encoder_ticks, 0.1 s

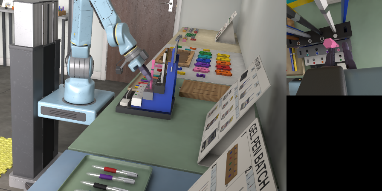R joints 74 12 29 117 42 39 -99, 450 -291 143, 68 3 -73, 5 -100 0, 19. Torso joints 330. Base. Camera 667 -1573 494, -17 93 -31, 97 21 9
2894,2189,2382,3379,2524,2487,916,19,330,0,0,2048

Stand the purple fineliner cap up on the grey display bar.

2893,2187,2382,3380,2523,2487,918,19,330,0,0,2048
